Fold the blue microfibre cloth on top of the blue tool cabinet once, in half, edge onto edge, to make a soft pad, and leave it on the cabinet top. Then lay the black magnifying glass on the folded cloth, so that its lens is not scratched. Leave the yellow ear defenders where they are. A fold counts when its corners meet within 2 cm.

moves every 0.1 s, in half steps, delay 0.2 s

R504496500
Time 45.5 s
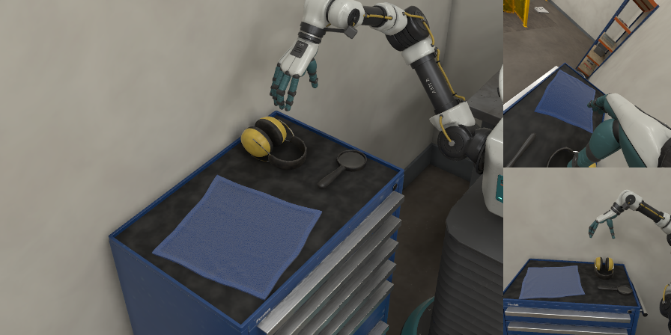C540 R518766622500600500434500425096t515488623i521606624m504606625r487607622l472604602e593755677

hold
Ri501500500r500489501l500498501
R502496499i502500500m501500500r500458494l502476507
Rm502500500r502436467l506446496
Rm502500500r503448447l507438468
Ri501500500r502475456l504461454
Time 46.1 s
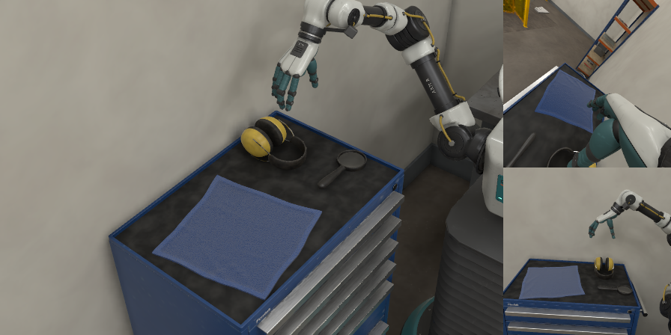C540 R518766622500600500434500425096t515488623i522605624m504606625r487579621l473590608e593755677

Rl502488462
hold
Rr500501495l501501494
R504492500r500500498l500500498
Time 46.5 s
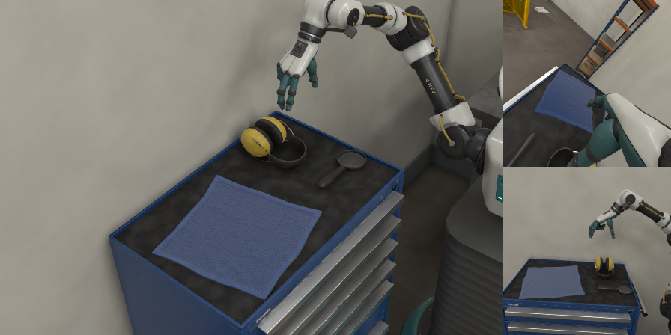C540 R518766622500600500434500425096t515488623i524605624m506606625r490539571l478539563e593755677

R505480502r500500498e498490505
R506464504r500500498e500472509
R506448504499500503500r500500498e503452512
R506440504r500501499e504442505
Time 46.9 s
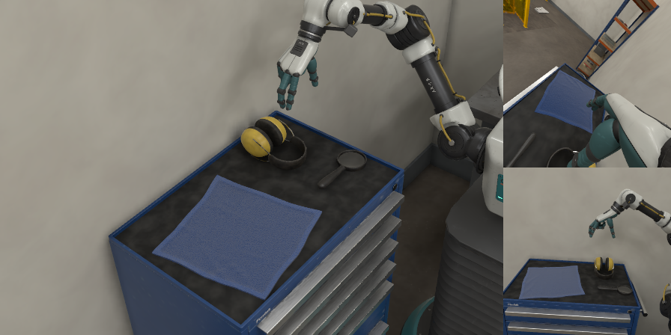C540 R518764622500600500434500424096t515488623i524605624m506606625r490539568l478539560e593754677

R504436500r500501499e506436495
R504440498e505440496
R503448496e500446500
R501454497e498450505
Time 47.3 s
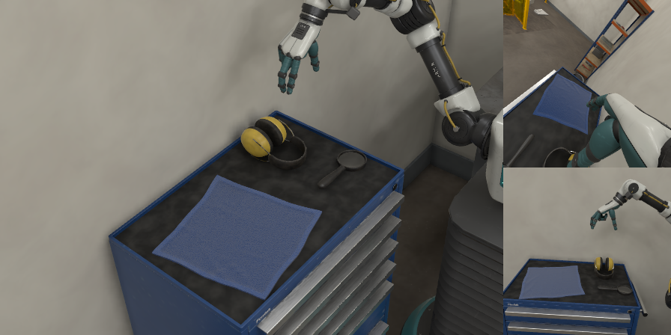C540 R518753623499600499434499425096t515488623i524605624m506606625r490540566l478539560e595742677

R501454497e497450504
R501452497e497450504
R501450497e498448501
R501452497e498450501
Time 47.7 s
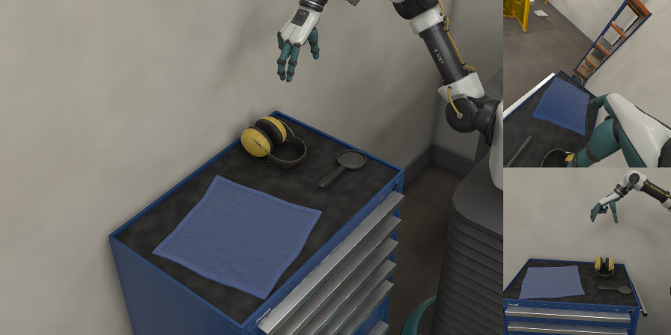C540 R518744622499600499434499424096t515488623i524605624m506606625r490540566l478539560e596731677

R501456497e498454501
R500458496e496456502
R500458496e496454502
R500466496502500499500e493460508
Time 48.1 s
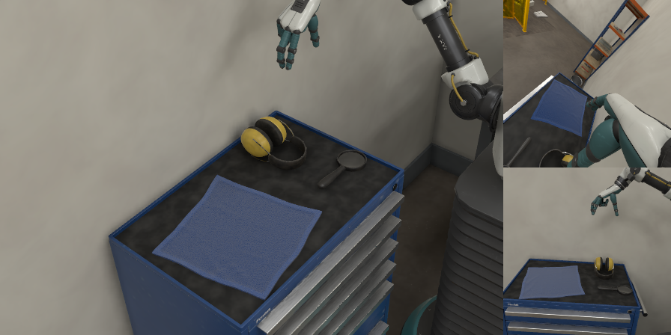C540 R518735622499600500434499424096t515488623i524605624m506606625r490540566l478539560e597721677

R500480496e493474508
hold
hold
hold
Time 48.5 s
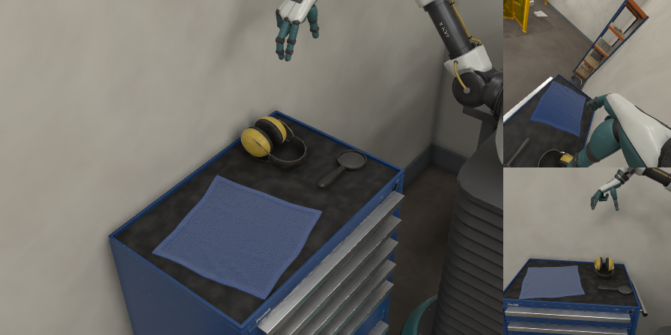C540 R518730622500600500434500425096t515488623i524605624m506606625r490540566l478539560e597712677

hold
hold
R490514498490502498500t500505501i500493501m500494500
R475538494481504494500t500512501i500485501m500488500
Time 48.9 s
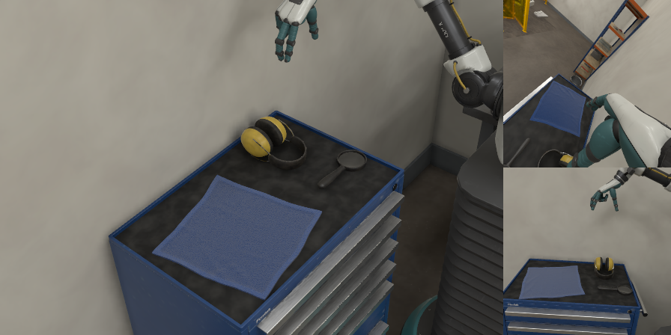C540 R518731622500600500434500424096t515488623i524605624m506606625r490540566l478539560e596713677

R456568488471506490500t500512501i500486501m500488500
R449584478465506488500t500513500i500489500m500488500
R454594460463502489500t500512500i500489500m500488500
R460594446465498488500t500513500i500489500m500488500
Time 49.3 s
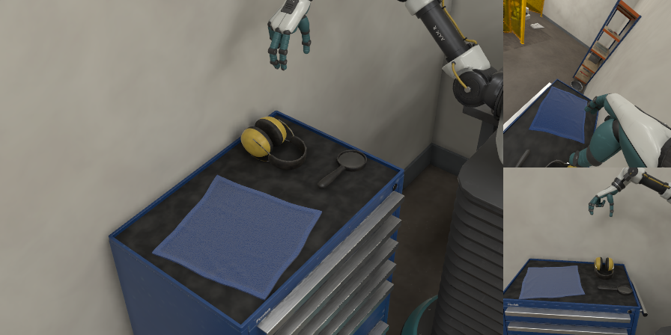C540 R512739620504599487432493427078t515499624i524591626m506595625r490540566l478539560e590721682

R468588435469496491500t500513500i500489500m500488500
R476582429474494493500t500511500i500488500m500488500
R481576420479492497500t500510500i500488500m500488500e430648470
R483570424482490500500t500509500i500494500m500488500e442624455
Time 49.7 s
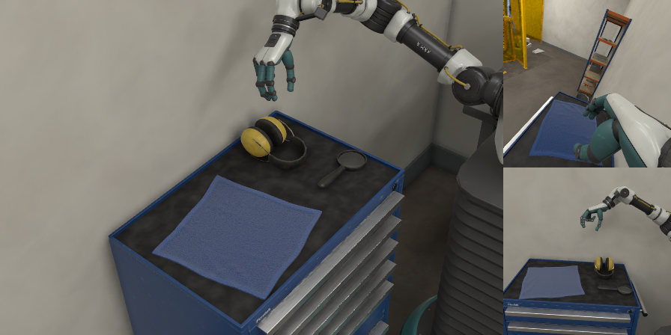C540 R505757610512593465432482429049t515515624i524578626m506580625r490540566l478539560e575747688

R484562426487490500500t500508500i500495500m500495500e445630438
R484556427490490503500t500503500m500496500e450624422
R484554421495492503500t500503500
R480562414500492504500t500503499i500497499m500496499l501500499
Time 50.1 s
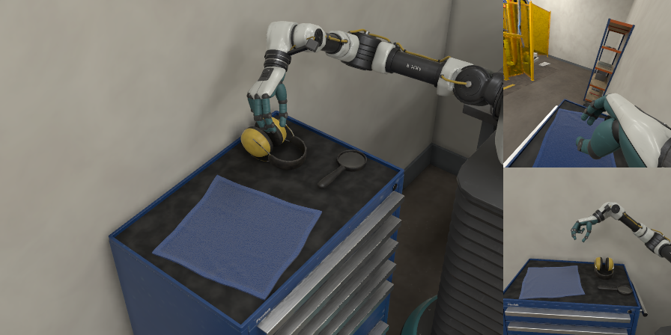C540 R501771595516588455436475427028t515525624i524568626m506568625r490540566l478539560e563773680

R477568404504490507500t500502500i500499500m500499500l501500500
R476576396511490508500
R474582392517490507500i500501500
R476586383525490506500
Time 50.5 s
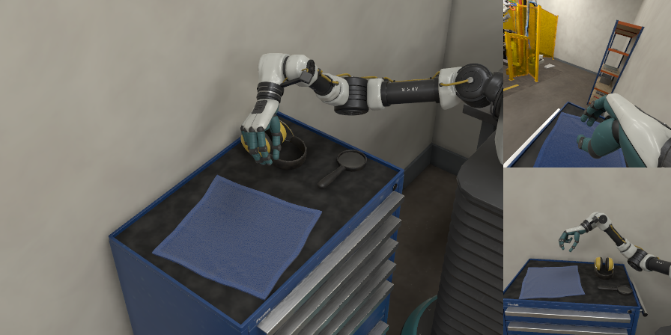C540 R497783578515589456442472424023t515527624i524566625m506565625r490540566l479539559e555795658

R482588377531490505500
R491586368536490505500
R499582367538490506500
R504568371536492509500
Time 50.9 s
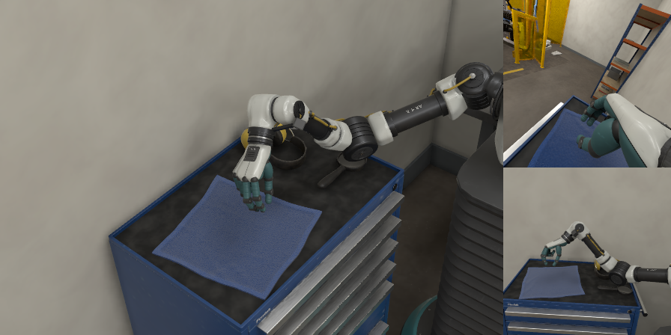C540 R492801556515595472448484416024t515527624i524566625m506566625r490540566l479539560e555804623

R503556383531494514500
R499546402523498520500
R496542424515500522500
R495538449507502519500
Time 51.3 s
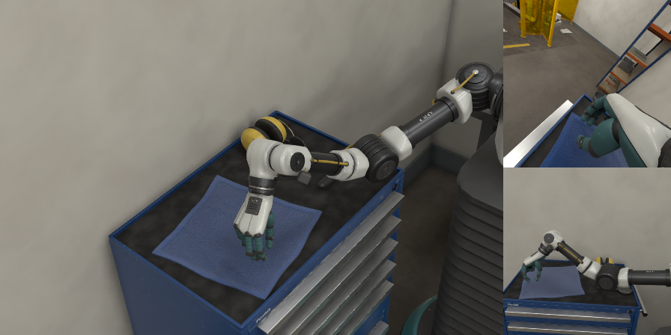C540 R492814533511599495453501412024t515527624i524566625m506566625r490540566l479539560e562796593

R496536473503504512500
R497524490501502506500
hold
R503500501
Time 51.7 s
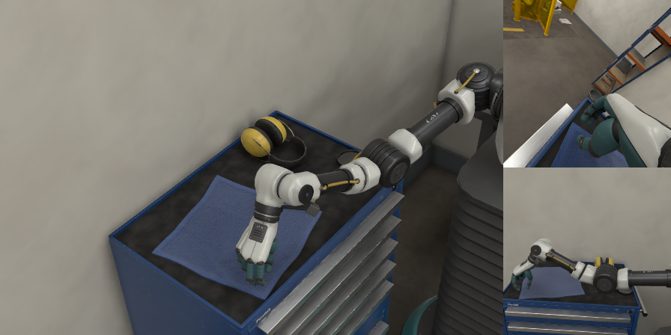C540 R491822523501600500452501412024t515527624i524566625m506566625r490540566l479539560e567792584

hold
hold
hold
hold
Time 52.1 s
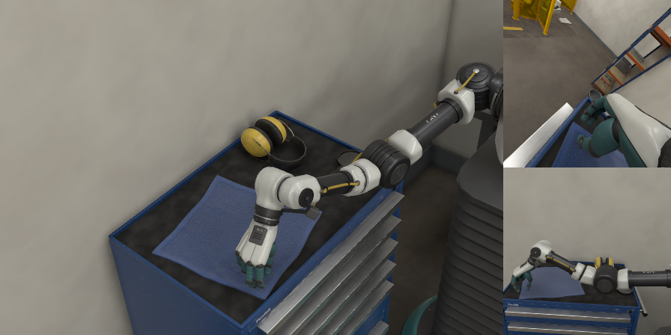C540 R490823523500600500452500412024t515527624i524566625m506566625r490540566l479539560e567792583

R505494502
R506492504
hold
R505494502
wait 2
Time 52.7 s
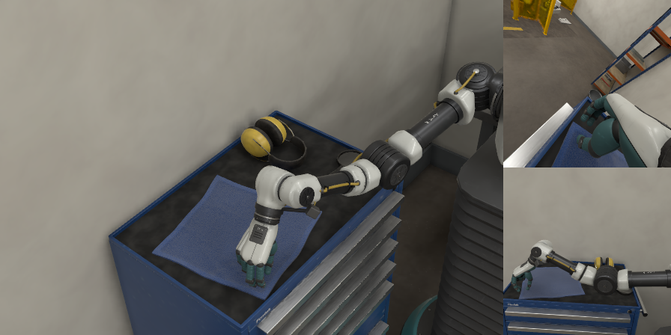C540 R491823524500600500452500412024t515527624i524566625m506566625r490540566l479539560e567793584

R503508501
R499522503500502500500
R497532504
R497530504
R501528502
R504524503
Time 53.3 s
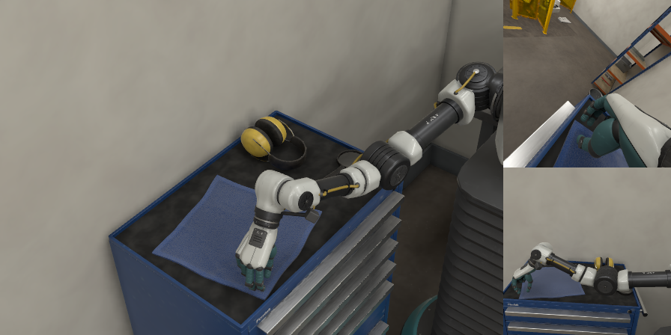C540 R490826524501600500451500413024t515527624i524566625m506566625r490540566l479539560e567794584

R504516503
R503510501
hold
R504498500
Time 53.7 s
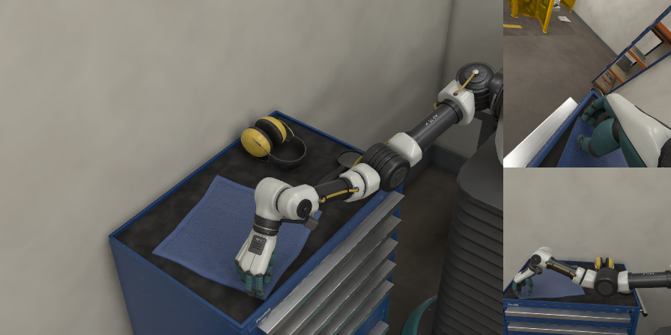C540 R489832524501600500451500413024t515527624i524566625m506566625r490540566l479539560e568796585

hold
hold
Rt500505500i500496500m500495500
hold
Rt500505500i500496500m500495500
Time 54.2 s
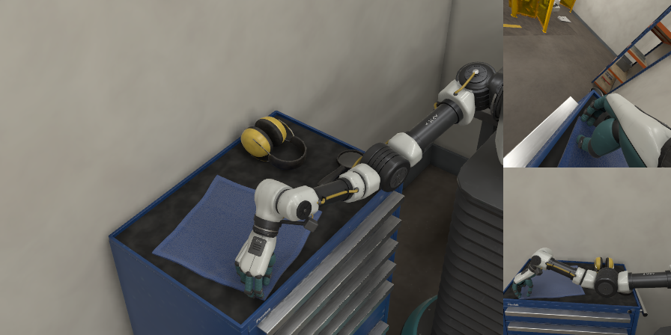C540 R489833524500600500451500413024t515527624i524566625m506566625r490540566l479539560e568796585

Rt500505500i500495500m500495500
Rt500505500m500495500
Rt500505500i500495500m500495500
Rt500506500i500495500m500495500
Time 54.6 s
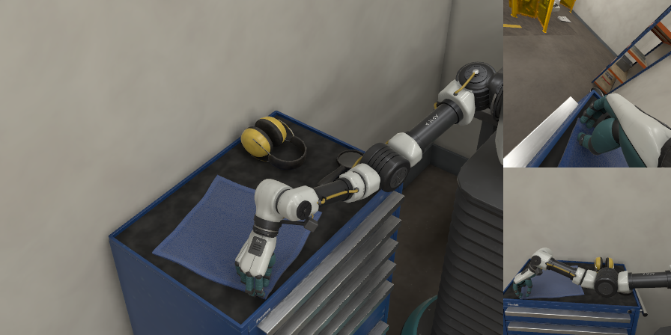C540 R489833524500600500451500413014t515532625i524562625m506560625r490540566l479539560e568796585

Rt500506500i500495500m500495500
Rt500506500i500495500m500495500
Rt500508500i500495500m500494500
Rt500509499i500494500m500493499
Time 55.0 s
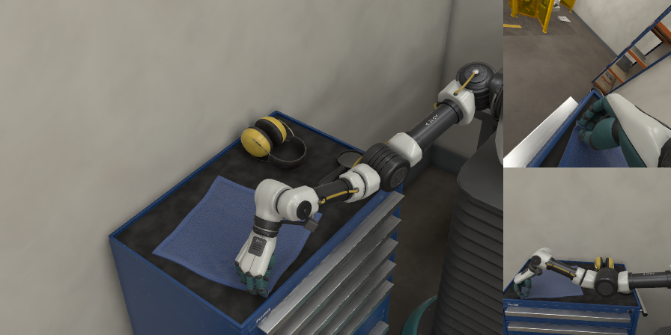C540 R489833524500600500451500413002t515537625i524556626m506554626r490540566l479539560e568796585

Rt500504498i500493498
Rt500511497i499494498m500493497
Rt501518495i498493498m499490496r500500498l500500498
Rt502525492i497493497m499489494r500500497
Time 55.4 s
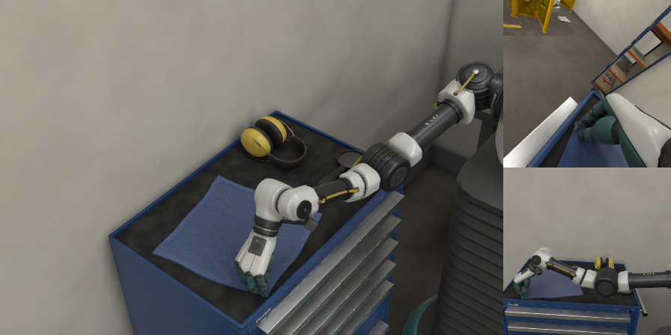C540 R489832524500600500451500413000t515537627i525551626m506552628r490540566l479539560e568796584

Rt502526492i497492497l501500497
Rm498488494r500500497
Rr500500497l501501497
hold
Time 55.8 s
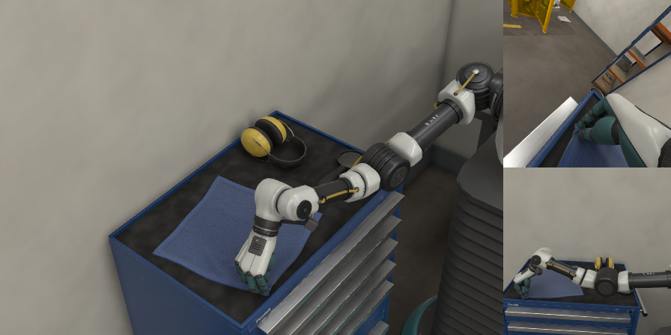C540 R489832524500600500451500413000t515538627i524551626m508552628r490540563l479539557e568796585

Rr500500497l500500498
Rl500500498
Rr500501497l500500498
R504494500l500501498
R504482500r500501498l500501498
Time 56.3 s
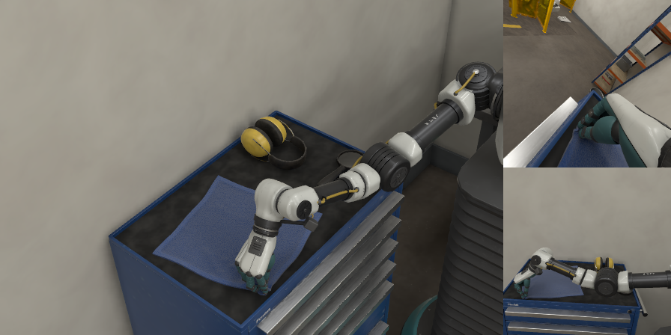C540 R489832524500600500451500413000t515538626i524550626m504549627r490540560l479540554e568796584

R504466500r500501498
R505450502l500501499
R511440513r500501499
R515436526r499502499
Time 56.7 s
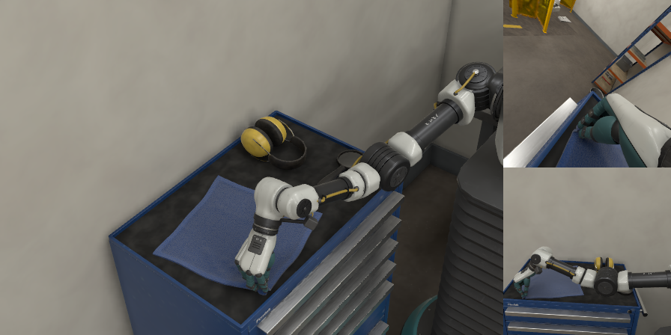C540 R489830524501600500451500413000t515539626i524550626m504549627r490541557l478541552e568795584

R520436541499500498500
R528438553498500496500
R535444563496502493500
R538450568496502491500
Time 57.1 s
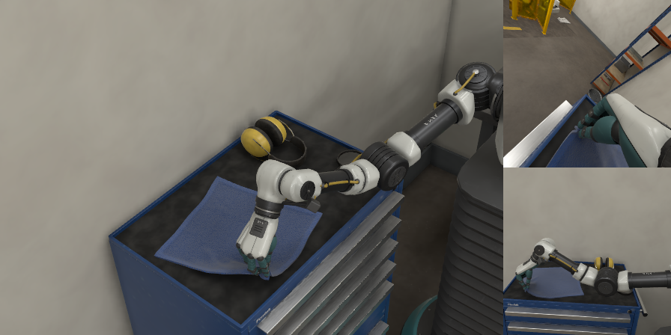C540 R491819528500600500451500413000t515539626i524550626m504549627r490543556l478542551e567797586

R539456570495502489500
R542460571495500489500
R544470572495502489500
R548480575494502487500
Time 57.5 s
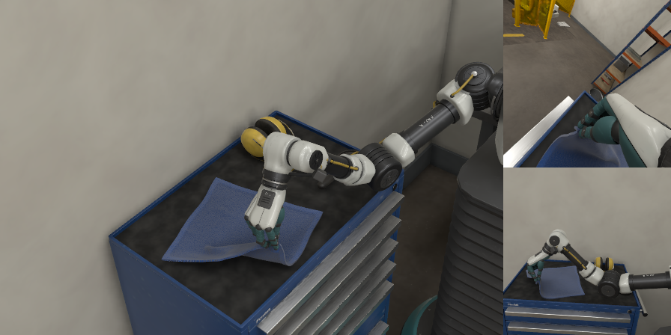C540 R498810540505600497450500413000t515539626i524550626m504549627r490543556l478542551e564804595

R548492575492502488500
R548502575492500488500
R548514575495502489500
R545522574495502489500
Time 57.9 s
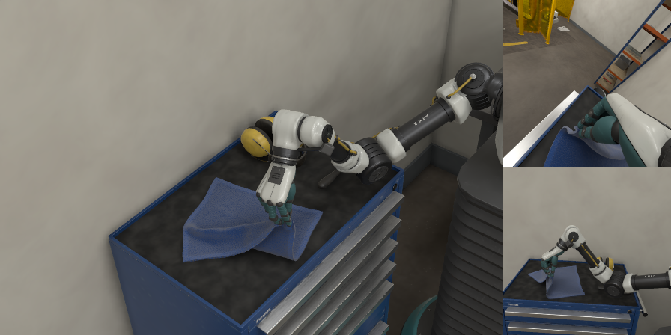C540 R506806554511599492449499414000t515539626i524550626m504549627r490543556l478542551e561812610

R542532568495502489500
R540542563495500489500
R535548554496500491500
R530550543496500493500
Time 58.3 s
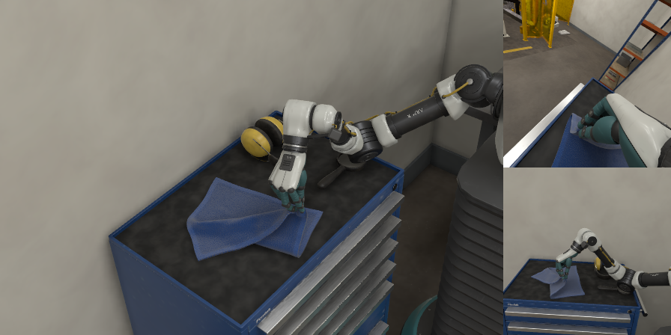C540 R514810568517598489448499414000t515539626i524550626m504549627r490543556l478542551e560816638

R525548532
R518542522
R512534514
R507528510
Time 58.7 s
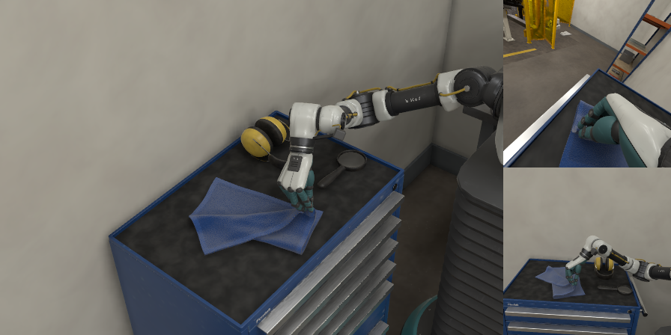C540 R520820577522597487448500414000t515539626i524550626m504549627r490543556l478542551e563809664

R505518506
R504508503
hold
hold
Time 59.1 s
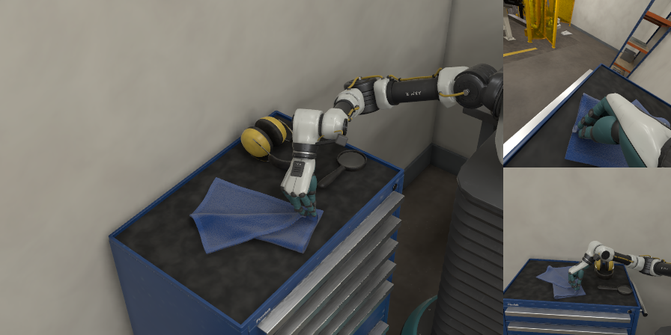C540 R522827580522597487448500414000t515539626i524550626m504549627r490543556l478542551e565804672

hold
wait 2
R501498497
hold
R501498497
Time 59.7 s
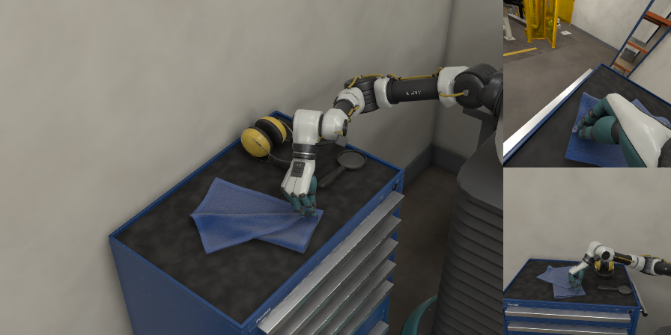C540 R521827580522597487448500414000t515539626i524550626m504549627r490543556l478542551e565804672

hold
hold
Rt502521493i498493497m502492495r500500501
R502494499t501508497i499502500m502501498l501498502
R502492499t500494498i501512500m502514499r500498505l500499504
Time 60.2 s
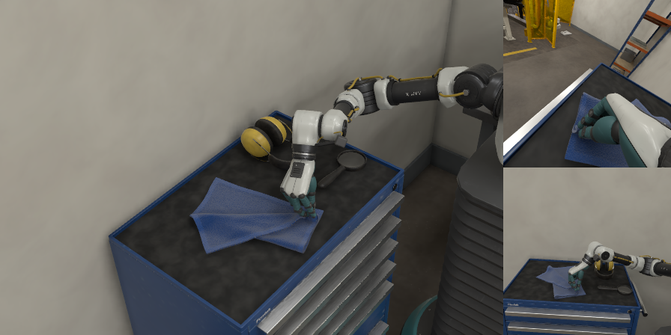C540 R521827579522597487448500414000t515539626i524550626m504549627r490543556l478542551e565805671

Rt499489499i501516501m500517500r500497509l501498505
R504494498t498485498i501514500m500515499l500499504
R501490497t499491499i499509499m500507499l500500502
R496474497500498504500m500501499r500500502l500500502
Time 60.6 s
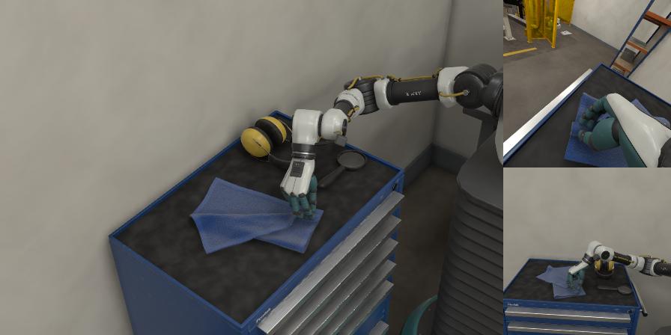C540 R521827579522597487448500414018t515531625i525563626m506566626r490540564l478539556e565804671

R486456494500494509500m500499500
R463444487501486520500l501500502
R433442477502480530500
R410454471502474541500
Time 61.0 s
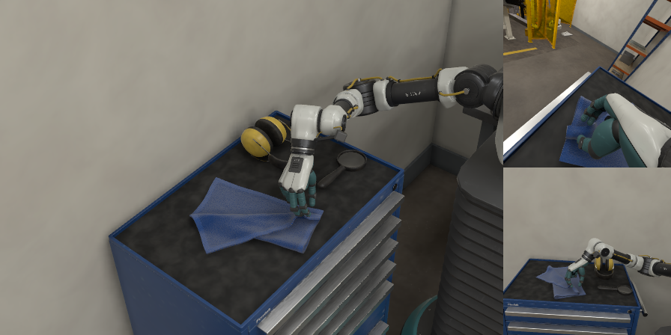C540 R519822579519597487450498413025t515527624i524566625m506567625r490540566l478539558e564805669

R401470466505470547500l500500501
R396486466505466551500
R397496468505466551500
R395504472504466554500
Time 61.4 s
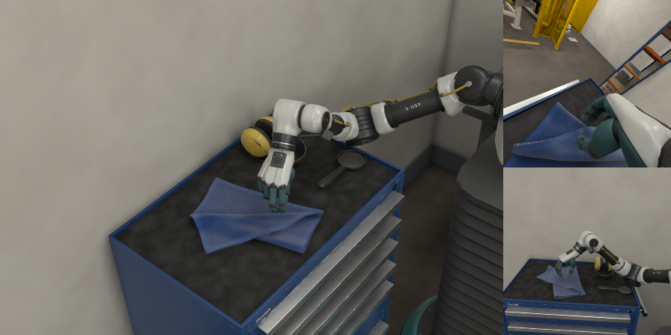C540 R501814573494599490468489406025t514527624i524567625m506566625r490540566l478539559e560813647

R396510473504466554500
R396518473503468552500
R398522474502472546500
R411528477501476538500
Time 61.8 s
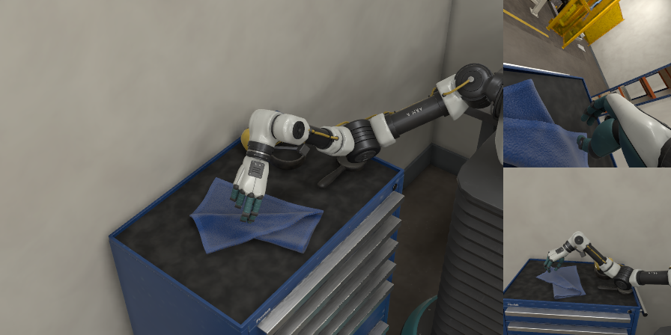C540 R479815567465593487496485401025t514527624i524567625m506566625r490540566l478539559e558812629

R427530483501482529500
R450528489501490520500
R466522494
R484512499501500506500
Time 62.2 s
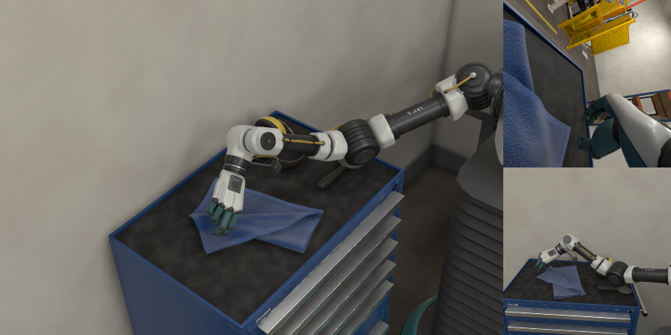C540 R462821562448583481514486402025t514527624i524567625m506566625r490540566l478539559e555803618

hold
hold
hold
hold
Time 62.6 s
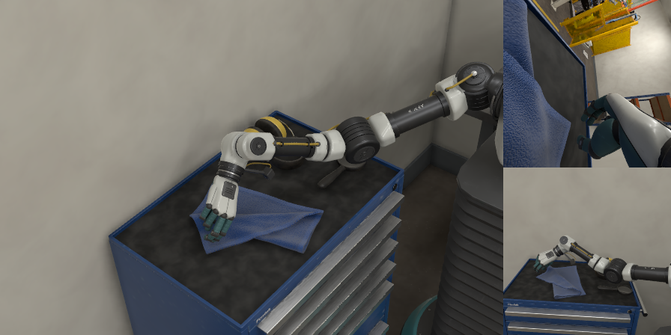C540 R458823561445581480516487402025t514527624i524567625m506566625r490540566l478539559e554798614

hold
R506496504
R508496503
R508496503
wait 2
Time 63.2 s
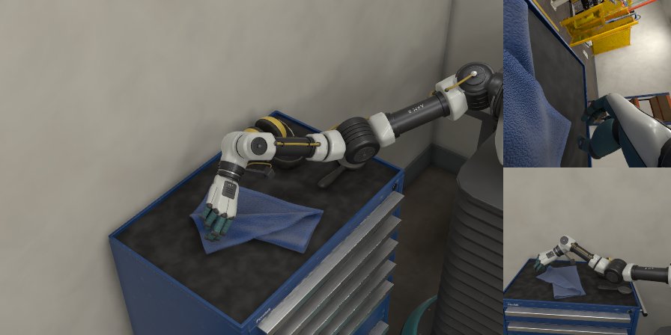C540 R458823562445581481515487402025t514527624i524567625m506566625r490540566l478539559e555799615

hold
R504508500
R504520500
R505530502
R505528502500500500500
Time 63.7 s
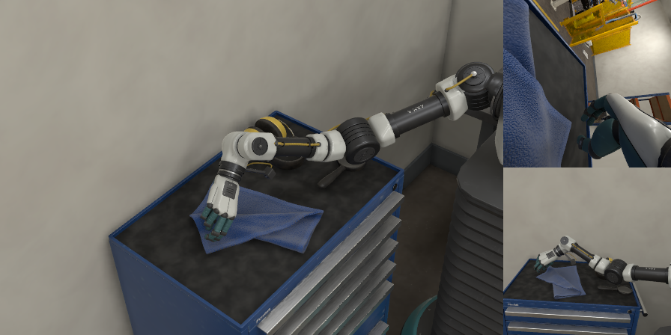C540 R458824562445581481515487402025t514527624i524567625m506566625r490540566l478539559e555799615

R505524502
R504520500
R504514500
R504508500
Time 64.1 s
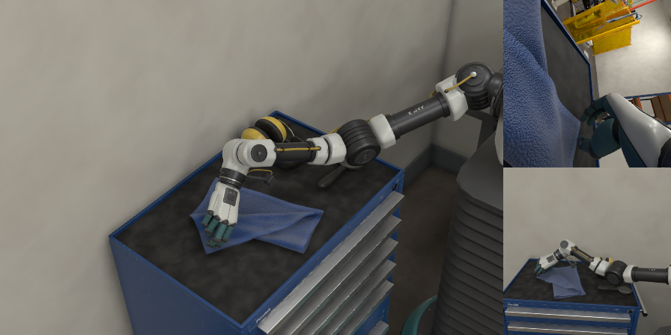C540 R458830562445581481515487402025t514527624i524567625m506566625r490540566l478539559e555801615

R504502500
Rt501502500m500499500
Rt501506499i500498500m500497499r500500498l501500498
Rt502511498i500495499m500495498r500500497
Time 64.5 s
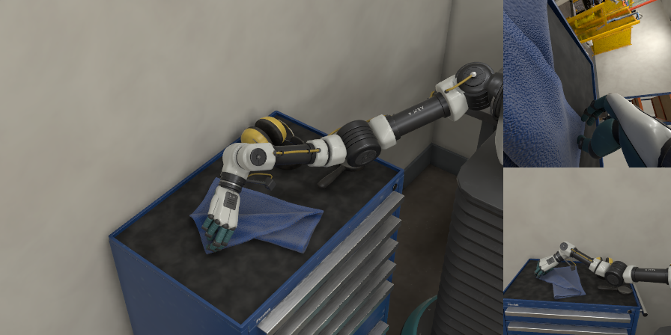C540 R458833562445581481515487402024t514527624i523566625m506566625r490540566l478539559e555802615

Rt501509498l501500497
Rt501508498i499495499m500495499r500500497
Rt501506498i499496499m500496499r500500497l501500498
Rt501505498i500496499m500496499l501500498
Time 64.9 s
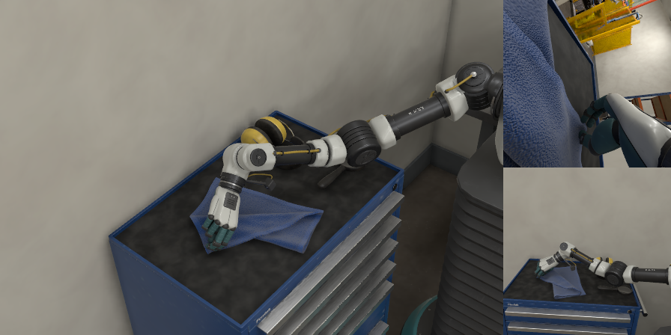C540 R458833562445581481515487402011t516536622i523562624m506562623r490540563l479540557e555802615

Rt500504499r500500497l500500498
Ri500498500m500498500l500500498
Ri500498500r500501497l500500498
Rt500503500i500497500m500498500l500501498
Rm500498500r500501498l500501498
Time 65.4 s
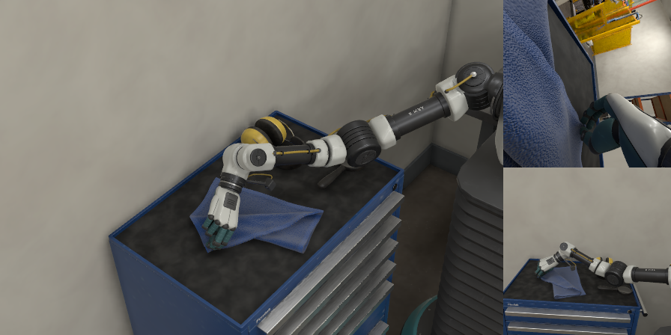C540 R458833562445581481515487402002t516541621i523559624m506557623r490540560l479540554e555802615

R505488502t500504499i499496499m500498500r500501498
R506476504t500505499m500497500l500501499
R505462506500502500500i499495499r500501499
R506450508501506497500r500502499
R507440514501514493500t500505498m500498499
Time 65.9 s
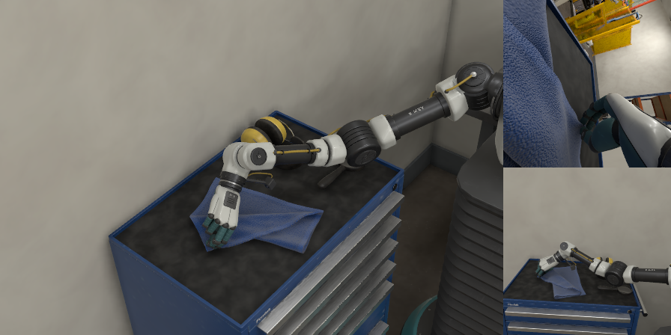C540 R458831562445581481515487402000t516542622i523558624m506554623r490541557l478541551e555802616

R508434521501522488500t500506498i500494498m500498499
R506434530500530487500r499501500
R506436539501534484500
R507444546501536484500t500507498
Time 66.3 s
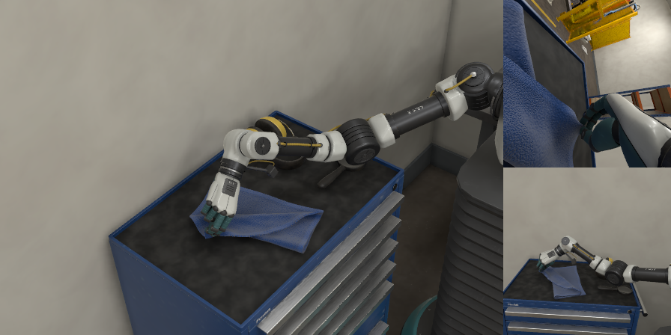C540 R459822565447584486507487401000t516542622i523558625m506553623r490543556l478541551e555801616

R509450549503536483500m500498500
R506462553503534483500
R503468556501536484500i498494498
R496484560501536484500t501507497i498493498m499498499
